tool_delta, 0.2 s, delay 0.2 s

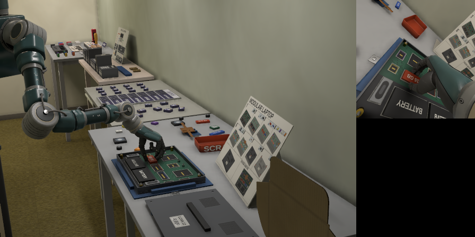R -129 671 1798, -1 100 0, 96 1 28, 25, tips 15 24 125, 25 64 126, 6 65 125, -10 42 57, -22 41 52. Base. Camera 704, -1 28 96, 100 4 0

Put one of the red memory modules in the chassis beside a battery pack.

R500499503500500500502t500499500i500502500m500501500r500500500l501500501 B500500500
